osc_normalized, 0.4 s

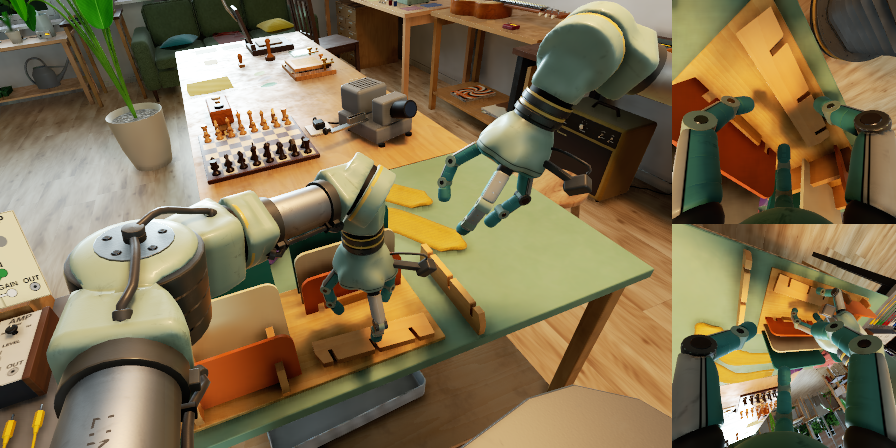R 454 -263 225, 20 38 -90, 34 84 43, 69, tips 0 -43 147, 37 21 146, -37 22 146. L 497 -110 63, 0 0 -100, -97 25 0, 75, tips 0 46 147, 40 -23 147, -39 -23 146. Base. Camera 137 108 574, 71 -35 -61, -50 -87 -8

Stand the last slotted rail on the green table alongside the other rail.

[-0.081, 0.129, 0.251, 0.301, -0.105, -0.133, 0.02, 0.000, 0.000, 0.000, 0.000, 0.000, 0.000, 0.000, 0.000, 0.000, 0.000, 0.000, 0.000, 0.000, 0.000, 0.000, -0.06, 0.000, 0.000, 0.000, 0.000, 0.000, 0.000, 0.000, 0.000, 0.000, 0.000, 0.000, 0.000]
